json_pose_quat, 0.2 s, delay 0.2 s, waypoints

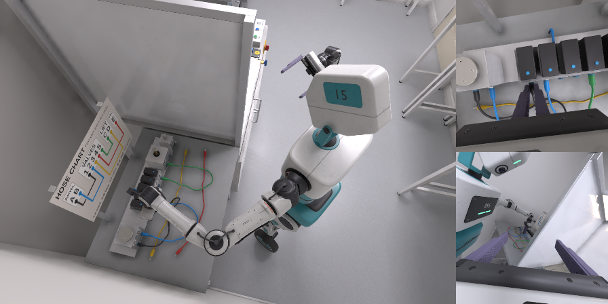R 339 -173 354, 11 99 -7, 92 -8 39, 128. L 451 626 60, 17 10 -98, 51 -86 0, 12. Base. Camera 8 609 1243, 30 -33 -89, -72 -69 1
{"right": {"position": [0.339, -0.173, 0.354], "rotation": [0.343, -0.437, -0.586, -0.590], "gripper": 0.128}, "left": {"position": [0.451, 0.626, 0.060], "rotation": [0.026, -0.959, -0.266, -0.096], "gripper": 0.012}, "base": [0.000, 0.000, 0.000]}

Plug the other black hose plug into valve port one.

{"right": {"position": [0.341, -0.172, 0.353], "rotation": [0.343, -0.438, -0.586, -0.589]}, "left": {"position": [0.456, 0.629, 0.060], "rotation": [0.029, -0.957, -0.267, -0.108], "gripper": 0.000}}
